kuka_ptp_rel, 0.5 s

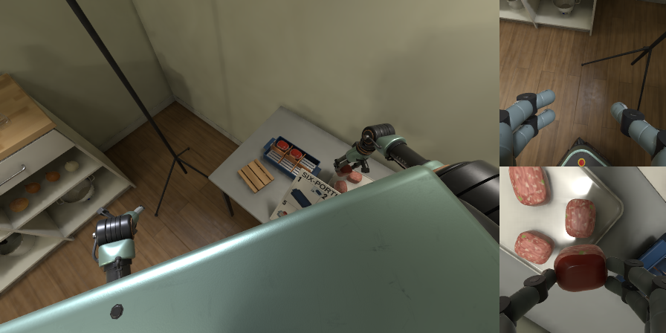R joints -16 52 81 -125 69 97, 331 -549 121, 1 1 -100, 25 97 1, 50, tips 0 -36 145, 12 32 146, -12 31 146. L joints -20 6 115 -13 -71 130, 400 327 169, 41 29 -87, 58 -82 0, 59, tips 0 39 145, 12 -37 147, -12 -38 147. Torso joints 935. Base. Camera 111 -24 877, 43 -16 -89, -35 -94 0

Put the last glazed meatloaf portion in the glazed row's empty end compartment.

R: PTP_REL {A1 9.00, A2 -8.26, A3 0.72, A4 -9.85, A5 8.21, A6 22.77}
R: GRIP(35.2)
